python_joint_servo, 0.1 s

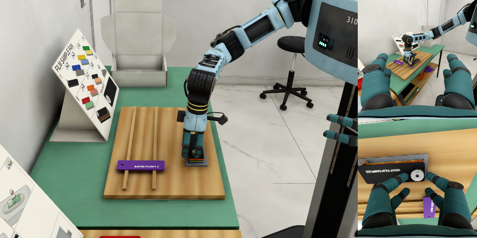R joints 56 17 -65 74 50 -91 -13, 536 -86 65, 8 -4 -100, 46 89 0, 33, tips 18 -25 131, 19 25 131, -19 24 131, -19 -24 131. L joints 5 118 -46 115 26 74 130, 354 279 315, 23 -97 -7, -97 -22 -7, 112, tips 19 66 131, 19 -66 131, -19 -66 131, -19 66 131. Torso joints 802. Base. Camera 1024 788 719, -40 -78 -48, -90 44 3
right.servo_j([0.972, 0.300, -1.137, 1.297, 0.874, -1.592, -0.234])
right.gripper.move(0.033)
right.move_thumb(0.018, -0.025, 0.131)
right.move_index(0.019, 0.025, 0.131)
right.move_middle(-0.019, 0.024, 0.131)
right.move_ring(-0.019, -0.024, 0.131)
left.servo_j([0.095, 2.055, -0.799, 2.011, 0.451, 1.283, 2.262])
left.gripper.move(0.112)
left.move_thumb(0.019, 0.066, 0.131)
left.move_index(0.019, -0.066, 0.131)
left.move_middle(-0.019, -0.066, 0.131)
left.move_ring(-0.019, 0.066, 0.131)
torso.move(0.802)
base.move(0.000, 0.000, 0.000)

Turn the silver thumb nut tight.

right.servo_j([1.020, 0.320, -1.211, 1.297, 0.969, -1.506, -0.905])
right.gripper.move(0.034)
right.move_index(0.019, 0.024, 0.131)
